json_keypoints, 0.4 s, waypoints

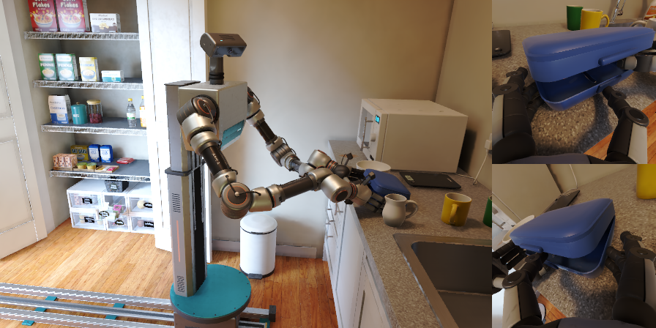R 748 -109 961, 61 74 -29, 65 -67 -36, 92, tips 0 -52 146, 23 77 145, 0 57 145, -23 58 145. L 712 11 941, 91 -28 -32, -30 -95 -3, 100, tips 0 56 145, 23 -77 145, 0 -62 145, -23 -53 146. Base. Camera 666 -1428 1493, -30 90 -32, 95 32 1
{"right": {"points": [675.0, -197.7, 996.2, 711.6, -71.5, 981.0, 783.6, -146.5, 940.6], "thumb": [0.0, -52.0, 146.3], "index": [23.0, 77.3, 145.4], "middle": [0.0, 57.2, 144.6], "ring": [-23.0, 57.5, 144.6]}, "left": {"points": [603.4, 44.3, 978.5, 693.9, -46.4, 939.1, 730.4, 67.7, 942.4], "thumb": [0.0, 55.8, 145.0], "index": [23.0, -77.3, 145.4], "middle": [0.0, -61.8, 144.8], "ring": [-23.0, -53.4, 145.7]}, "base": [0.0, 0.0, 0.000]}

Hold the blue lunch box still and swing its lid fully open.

{"right": {"points": [676.7, -192.3, 991.3, 709.7, -65.3, 979.5, 781.0, -134.6, 935.2], "thumb": [0.0, -56.8, 145.2], "index": [23.0, 65.8, 146.4], "middle": [0.0, 52.2, 146.6], "ring": [-23.0, 52.4, 146.6]}, "left": {"points": [605.2, 44.6, 977.1, 694.3, -43.9, 939.0, 730.4, 56.2, 939.5], "thumb": [0.0, 56.1, 144.9], "index": [23.0, -65.8, 146.4], "middle": [0.0, -56.8, 146.8], "ring": [-23.0, -51.4, 146.7]}, "base": [0.0, -0.1, 0.000]}
